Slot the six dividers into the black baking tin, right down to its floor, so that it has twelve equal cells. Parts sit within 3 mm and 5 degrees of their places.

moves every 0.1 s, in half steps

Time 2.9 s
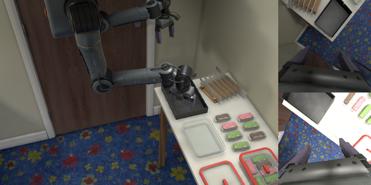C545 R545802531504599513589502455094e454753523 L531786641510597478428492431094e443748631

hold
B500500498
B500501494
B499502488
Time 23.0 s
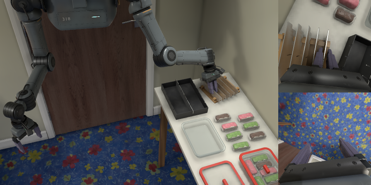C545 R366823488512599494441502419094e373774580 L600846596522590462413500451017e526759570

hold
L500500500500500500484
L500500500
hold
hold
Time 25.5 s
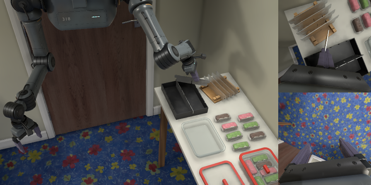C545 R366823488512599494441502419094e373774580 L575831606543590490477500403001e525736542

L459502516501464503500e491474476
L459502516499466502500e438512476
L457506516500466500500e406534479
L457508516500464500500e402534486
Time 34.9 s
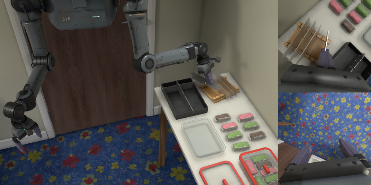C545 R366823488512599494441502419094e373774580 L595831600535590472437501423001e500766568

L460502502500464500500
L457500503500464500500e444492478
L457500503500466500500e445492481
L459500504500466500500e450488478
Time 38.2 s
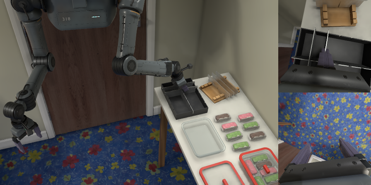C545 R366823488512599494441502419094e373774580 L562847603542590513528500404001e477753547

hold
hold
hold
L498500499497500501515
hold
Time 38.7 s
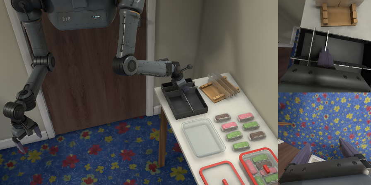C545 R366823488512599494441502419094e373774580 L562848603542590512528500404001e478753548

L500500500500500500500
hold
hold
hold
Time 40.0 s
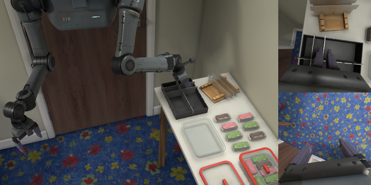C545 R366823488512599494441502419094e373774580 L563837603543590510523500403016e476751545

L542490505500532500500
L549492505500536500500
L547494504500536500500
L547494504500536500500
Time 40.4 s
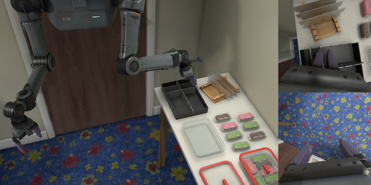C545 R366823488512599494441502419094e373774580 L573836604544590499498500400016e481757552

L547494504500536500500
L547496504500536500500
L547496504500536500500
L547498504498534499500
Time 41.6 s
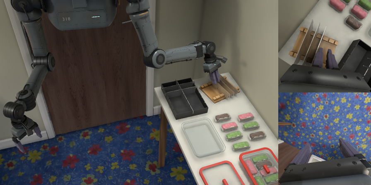C545 R366823488512599494441502419094e373774580 L604836606529590467425500434016e513767578

L542508507500534500500
L530504505500526500500
L518502504500514500500
L506502500500506500500
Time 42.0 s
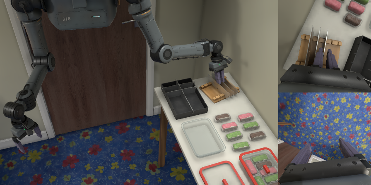C545 R366823488512599494441502419094e373774580 L611838607522590462413500451016e522766586

hold
hold
L502512494
L504524487
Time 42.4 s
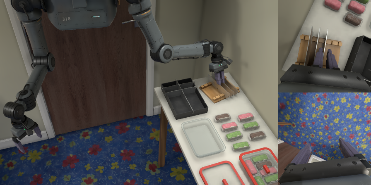C545 R366823488512599494441502419094e373774580 L612840606522590462413500451016e522766587

L507530485e500502513
L509530486501500498500e502502515
L507526490
L504518493
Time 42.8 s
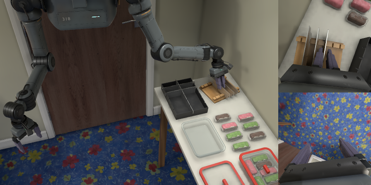C545 R366823488512599494441502419094e373774580 L613846603522590462413501451016e523766590

hold
hold
L500500500500500500484
hold
hold
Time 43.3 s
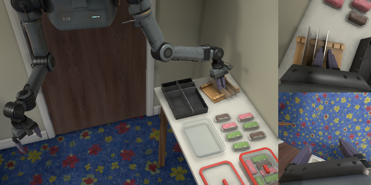C545 R366823488512599494441502419094e373774580 L613846603522590462413501451012e523766590

hold
hold
hold
L500486500
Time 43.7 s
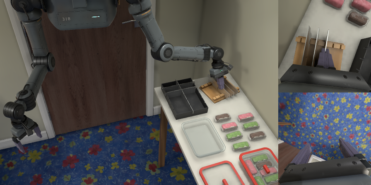C545 R366823488512599494441502419094e373774580 L613846603522590462413501451001e523766590

L500470500
L501452498
L498440499500498500500
L494446498500494500500
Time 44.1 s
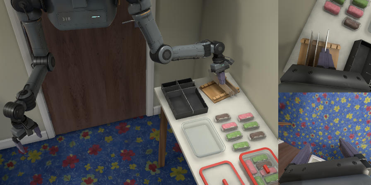C545 R366823488512599494441502419094e373774580 L613835603523590462414501450001e522766585

L487464496500490500500
L473482492499478502500
L461496490499468502500
L456502488500466500500
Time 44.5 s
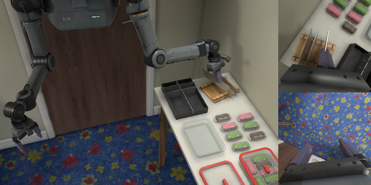C545 R366823488512599494441502419094e373774580 L606831601529590467424500434001e514767578

L456502488500464500500
L457500489500464500500
L457500489500466500500
L455500490500466500500e435496473
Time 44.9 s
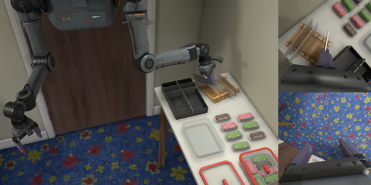C545 R366823488512599494441502419094e373774580 L596831599537590476445500417001e500767569

L455500490500464500500
L455500490500464500500
L455500490500464500500
L455500490500466500500
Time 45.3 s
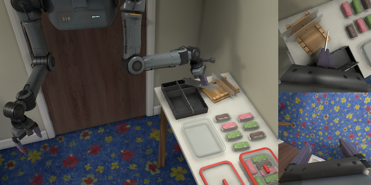C545 R366823488512599494441502419094e373774580 L587831597542590485467500406001e486765563

L455502490500466500500
L455502490500464500500
L455502490500464500500
L455504490501464503500e474466456
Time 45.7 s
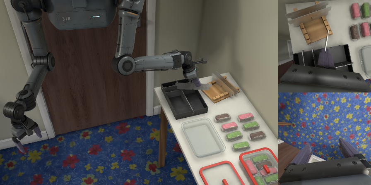C545 R366823488512599494441502419094e373774580 L576831595545589499497500400001e475759557

L452508491501464503500e488456444
L453510489500466500500e493450441
L455510490500468500500e498450447
L466508494500474500500e502460459
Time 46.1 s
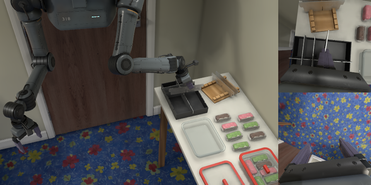C545 R366823488512599494441502419094e373774580 L566833593543590510522500403001e473749545

L480506496500484500500e506474475
L490504497
L496502499501498503500
hold
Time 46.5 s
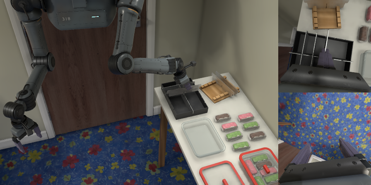C545 R366823488512599494441502419094e373774580 L564834592542590512528500404001e474746541

L503498499500500500500
L502500501
L502508501
L504516501
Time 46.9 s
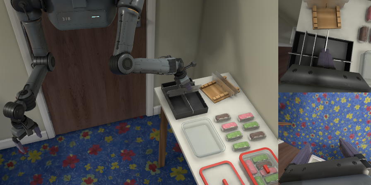C545 R366823488512599494441502419094e373774580 L564835592542590512528500404001e474746541

L502524501
L500532500
L499536502
L499536502
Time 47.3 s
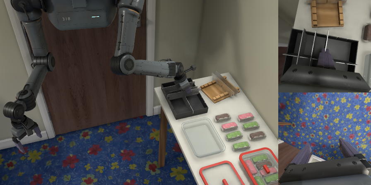C545 R366823488512599494441502419094e373774580 L564843593542590512528500404001e476748543

L500532500
L501526498
L500516500
L500510500
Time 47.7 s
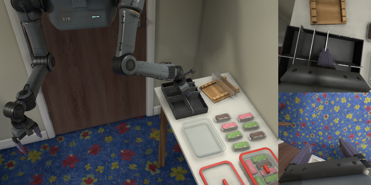C545 R366823488512599494441502419094e373774580 L564847593542590512528500404001e477750545

hold
hold
hold
L500500500500500500515
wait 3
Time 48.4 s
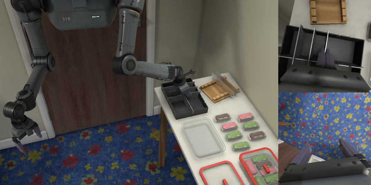C545 R366823488512599494441502419094e373774580 L565848593542590512528500404012e477750545

hold
hold
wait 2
L500484500
L500468500
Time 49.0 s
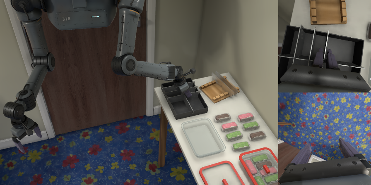C545 R366823488512599494441502419094e373774580 L565847593542590512528500404016e477750545

L499458497
L500456500
L508466502500506500500
L517478505500512500500
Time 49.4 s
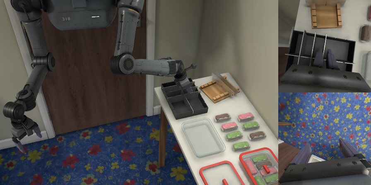C545 R366823488512599494441502419094e373774580 L565838593543590511526500403016e475747542

L532488512500522500500
L545490516500530500500
L551492518500534500500
L552494516500536500500
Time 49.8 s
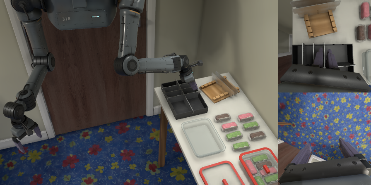C545 R366823488512599494441502419094e373774580 L574835596544590503505500400016e480753548

L552494516500536500500
L551494518498536499500
L549496518498536499500
L549498518500536500500
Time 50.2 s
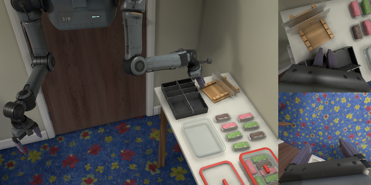C545 R366823488512599494441502419094e373774580 L585834599543590490477500403016e489761557

L550500516500536500500
L550500516500536500500
L549500518500536500500
L549502518498534499500
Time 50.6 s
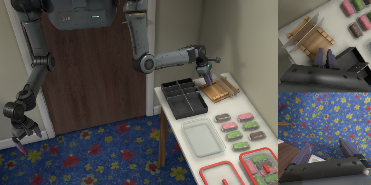C545 R366823488512599494441502419094e373774580 L596835603538590479451500413016e501766567

L549504518498534499500
L547504517500536500500
L546506519500536500500
L546508519500536500500
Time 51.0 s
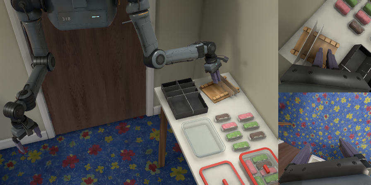C545 R366823488512599494441502419094e373774580 L607836607531590469429500429016e515766578

L548508519501536498500
L545506518501534498500
L534504513500524500500
L518502508500514500500
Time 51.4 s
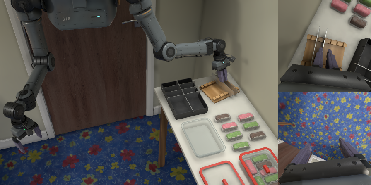C545 R366823488512599494441502419094e373774580 L617837610523590463414500448016e527764589

L508502502
L502502501500502500500
hold
hold
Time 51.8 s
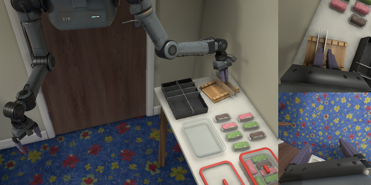C545 R366823488512599494441502419094e373774580 L618838611521590462413500451016e529764591

L502510494
L504524489
L506530487
L509530486
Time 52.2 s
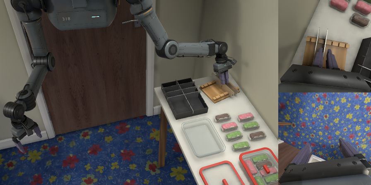C545 R366823488512599494441502419094e373774580 L619842609521590462413500451016e530764592

L507526490
L504518493e503500511
Le500502508
L500502500
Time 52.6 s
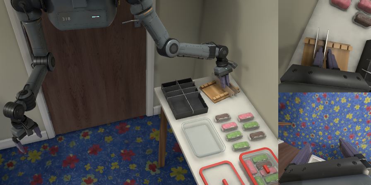C545 R366823488512599494441502419094e373774580 L620846607522590462413500451016e531763594

hold
L500500500498500499484
L500500500
hold
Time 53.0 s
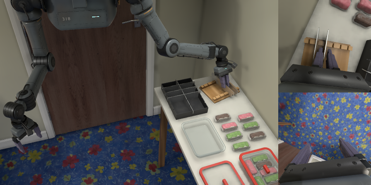C545 R366823488512599494441502419094e373774580 L620846607522590461413500451012e531763594

hold
hold
hold
L500486500
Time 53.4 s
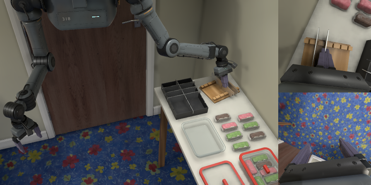C545 R366823488512599494441502419094e373774580 L620846607522590461413500451001e531763594

L500468500
L500450500
L498442499500498500500
L495448496500494500500
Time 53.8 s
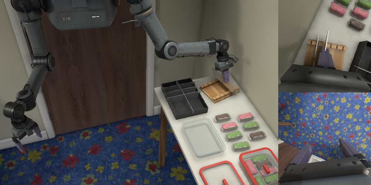C545 R366823488512599494441502419094e373774580 L619835607523590462414500450001e529764590

L486464491500490500500
L471482485500478500500
L459494479500468500500
L452500474500466500500
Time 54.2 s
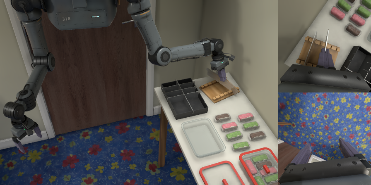C545 R366823488512599494441502419094e373774580 L614831604528590466422500437001e520766580

L453502475500466500500
L453502475500464500500
L453500477500464500500
L453500477499464502500e431500468
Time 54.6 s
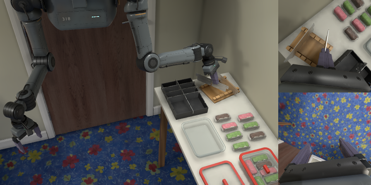C545 R366823488512599494441502419094e373774580 L603831598537589474442500418001e505766569

L453500477499464502500
L452502479500466500500
L451502476500466500500
L451500476500464500500
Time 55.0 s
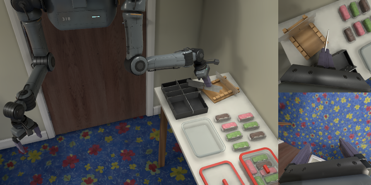C545 R366823488512599494441502419094e373774580 L591831593543589486470500405001e490764562

L453500477502464501500
L453502477502466501500
L450504478500466500500e451474470
L450506478500464500500e460466460
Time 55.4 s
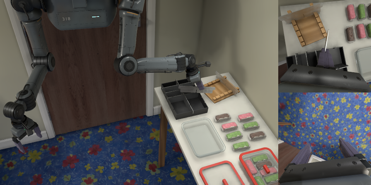C545 R366823488512599494441502419094e373774580 L580832588545589499497500400001e478759555

L450508478500464500500e476450442
L451508476500464500500e490436432
L453510477500466500500e500434435
L463510484500476500500e502450453
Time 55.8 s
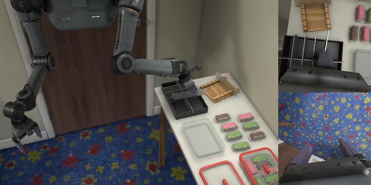C545 R366823488512599494441502419094e373774580 L570833584544589509521500402001e475746541

L478506491500486500500e504470474
L489502496501492503500
hold
hold
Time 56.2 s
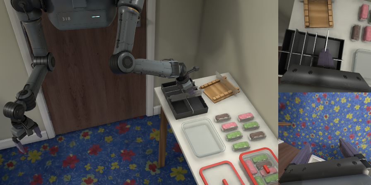C545 R366823488512599494441502419094e373774580 L567834582543590513528500404001e475742538

hold
L502508501
L504516501
L501526503
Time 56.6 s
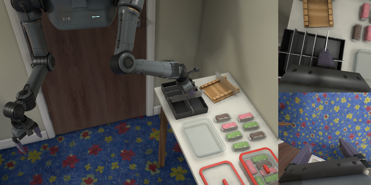C545 R366823488512599494441502419094e373774580 L567836582543590512528500404001e476743538

L501532503
L500536500
L500536500
L500532500498500499500
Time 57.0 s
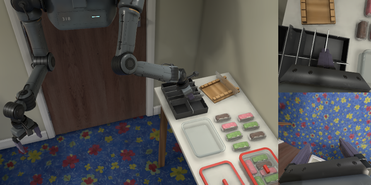C545 R366823488512599494441502419094e373774580 L567845583542590512528500404001e477746541

L500526500
L500518500
L501510498
L500504500
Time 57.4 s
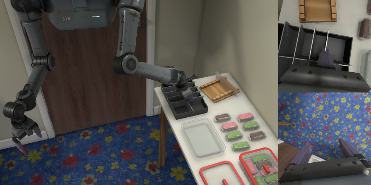C545 R366823488512599494441502419094e373774580 L567848582543590512528500404001e478748542

hold
hold
L498500499500500500515
hold
